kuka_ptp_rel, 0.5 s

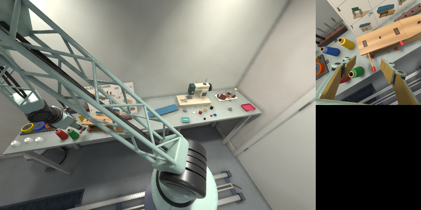R joints -19 43 115 -67 21 -16, 796 138 167, 32 -25 -92, -94 -16 -28, 88. Torso joints 218. Base. Camera 30 145 850, 44 -56 -70, -79 -61 0

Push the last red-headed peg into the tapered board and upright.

PTP_REL {A1 9.92, A2 -0.70, A3 3.13, A4 7.16, A5 -21.24, A6 19.00}
GRIP(170.8)
